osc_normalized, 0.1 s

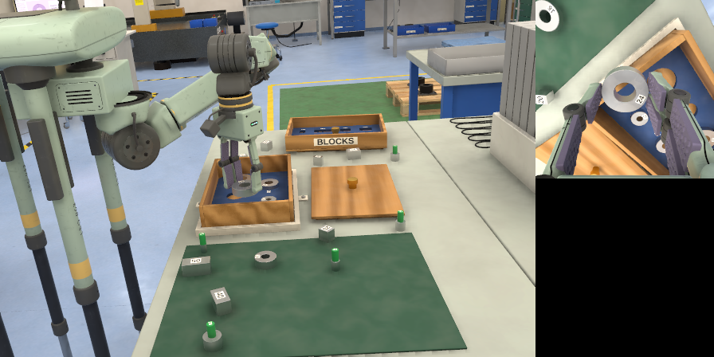R 502 -199 964, 1 -1 -100, -76 64 -1, 51. Base. Camera 604 -1160 1357, -5 92 -38, 100 3 -8

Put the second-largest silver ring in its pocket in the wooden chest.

[-0.059, 0.105, -0.058, 0.000, 0.000, 0.000, 0.32, 0.000, 0.000, 0.000]
